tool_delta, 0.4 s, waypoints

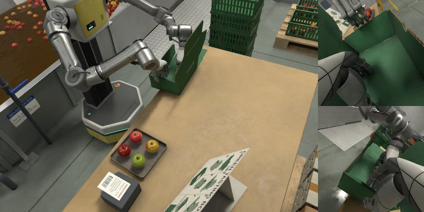R -84 897 991, 0 100 -1, 47 0 88, 27, tips 15 31 133, 25 74 135, 7 75 134, -11 76 131. L 37 994 1142, 0 100 -1, 19 1 98, 78, tips 11 -5 134, 25 -98 136, 7 -100 135, -11 -99 131. Base. Camera 1812, -7 75 66, 100 10 0

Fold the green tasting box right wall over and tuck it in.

R498493520500500500508t499494501i500502501m500502500r500501500 L501503512499501500484t500497500i499503500m500502501r500500500 B500500500
